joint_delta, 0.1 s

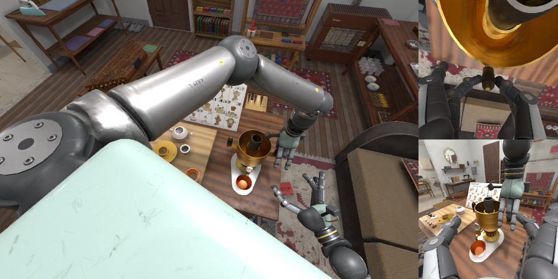R joints -28 30 -3 120 -37 12 108, 409 -95 309, 58 81 -9, 81 -58 1, 103, tips 0 -61 145, 23 102 130, 0 60 147, -23 102 129. L joints 89 -4 -122 62 -60 13 9, 577 -16 212, 0 0 -100, 87 49 0, 22, tips 0 21 145, 23 -78 145, 0 -19 147, -23 -82 144. Torso joints 899. Base. Head 35 58. Camera 107 35 870, 43 31 -85, 57 -82 0

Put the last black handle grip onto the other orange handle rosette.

R500500500500500500500501t500500500i500499500m500500500r500501499 L509506506513494499504504t500504500i500500500m500498500r500501500 B500500500
